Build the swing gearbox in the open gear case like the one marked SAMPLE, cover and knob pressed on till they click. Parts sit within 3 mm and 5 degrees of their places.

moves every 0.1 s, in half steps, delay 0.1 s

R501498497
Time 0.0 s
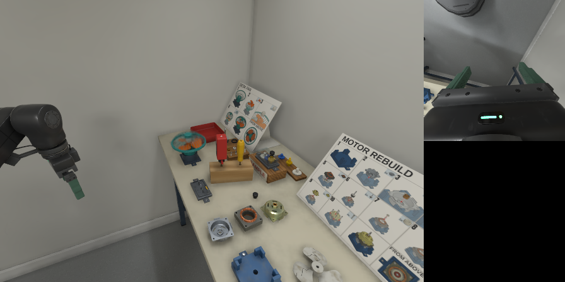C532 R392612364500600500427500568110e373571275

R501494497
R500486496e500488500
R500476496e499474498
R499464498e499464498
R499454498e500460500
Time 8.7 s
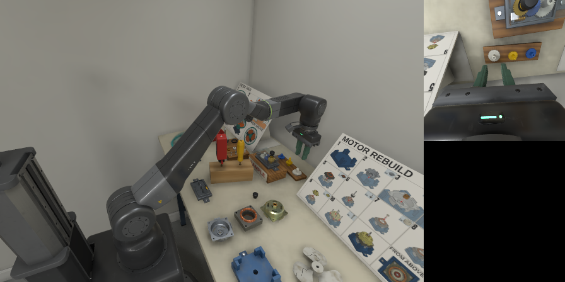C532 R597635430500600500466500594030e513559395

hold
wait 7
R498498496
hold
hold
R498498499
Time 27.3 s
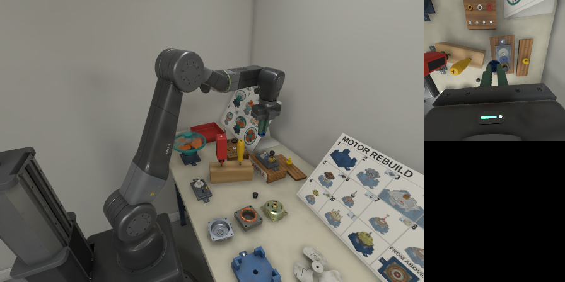C532 R552608440497599510592500538011e480530386

R414452454
R412456455
R409464455
R407474454
R406484453
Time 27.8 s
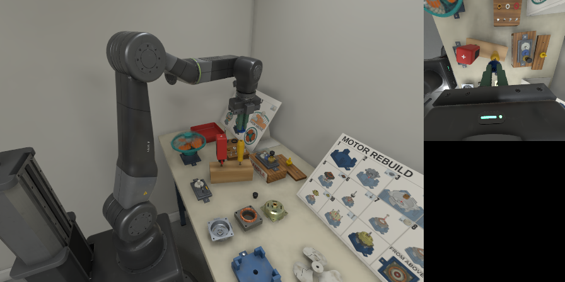C532 R528597428497599510592500538011e459518370

R405494450
R407508451
R412522455
R422544460
R435564467
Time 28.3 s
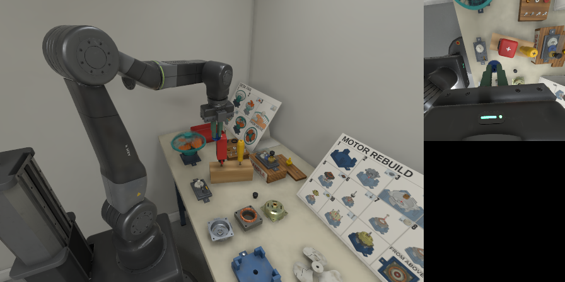C532 R502599415497599510592500538011e441514350

R447580474
R460590480
R469598485
R475600487
R483594490
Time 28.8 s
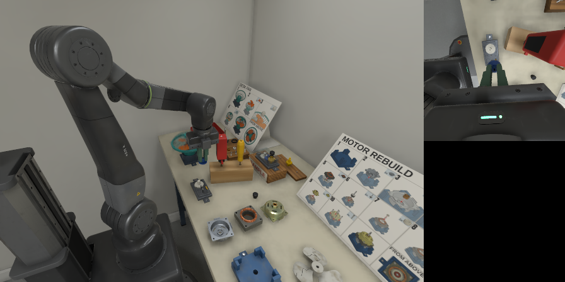C532 R490624409496600509592500538011e438514347

R488586493
R489570494
R494552495
R498532496
R500518497
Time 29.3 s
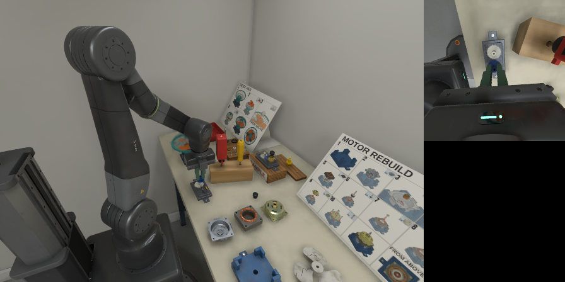C532 R487644407496600509592500538011e446515359

hold
R500500500
hold
R500500500
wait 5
R502500501
hold
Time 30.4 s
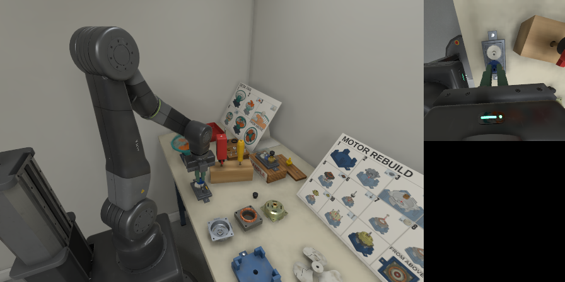C532 R487645407496599509592500538011e447515361

hold
hold
R500506497
R501512496
R501516498
R500516500
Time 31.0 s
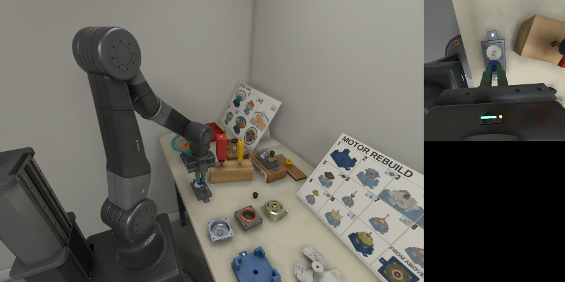C532 R487647407496599509592500538011e448516363

R500520500
R500526497
R500524497
R501518498
R501510498
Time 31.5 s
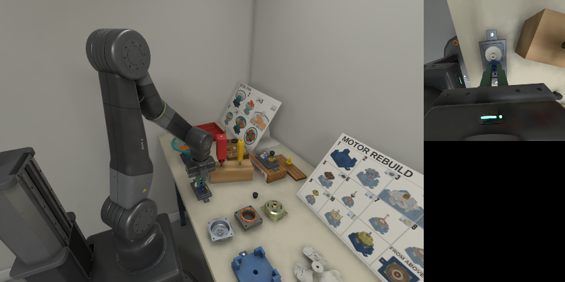C532 R487653407496599509593500538011e451517368

hold
hold
R501502498500498500519
hold
hold
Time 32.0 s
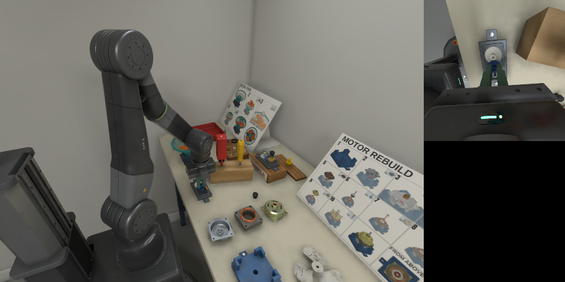C532 R487654407496599509592500539011e452517370

hold
hold
hold
R498496499
R498490499
R500478500
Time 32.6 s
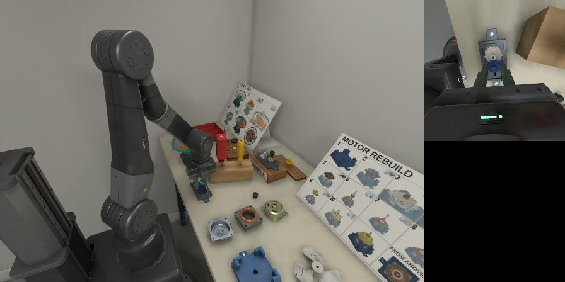C532 R487654407496599509592500539030e452517370

R503460500
R503442500
R504422501
R508408503
R510400503
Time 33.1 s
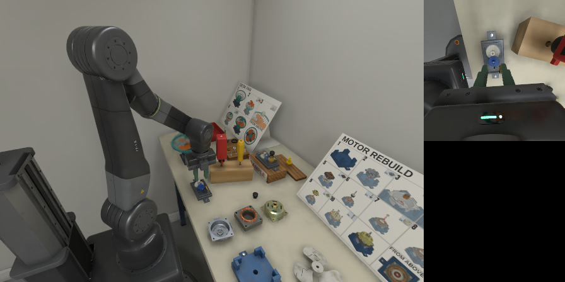C532 R488641407496599509592500539030e445515358

R515398503
R521398505
R528402509
R538404513498500499500
R551416518
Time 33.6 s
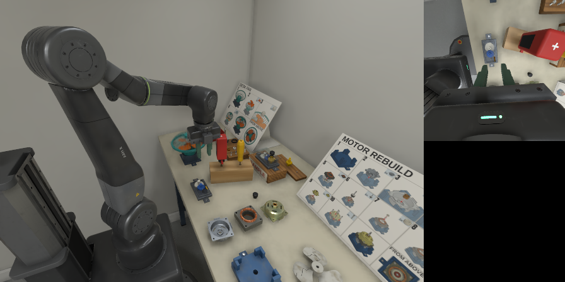C532 R493613409496599510592500539030e436514344

R565430523497500500500
R579450528
R591472532497500498500
R598490532
R600504534498500499500
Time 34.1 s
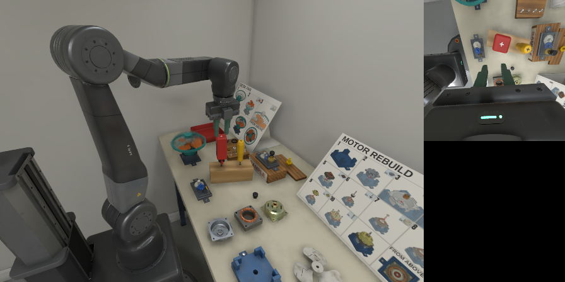C532 R512595416497600507592500539030e444514354

R600514534498500499500
R598522532497500498500
R595530530
R592536530498500499500
R592540530497500498500
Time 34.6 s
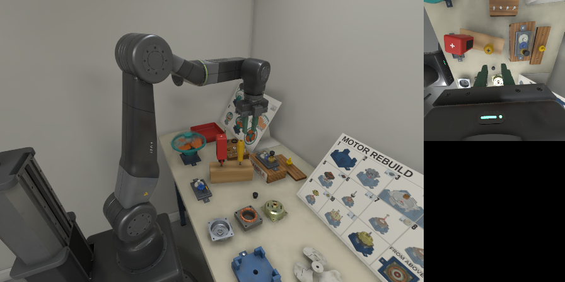C532 R539600425497600505592500539030e465520373

R590544529
R587546530500500497500
R587546530498500496500
R586548528
R584554527
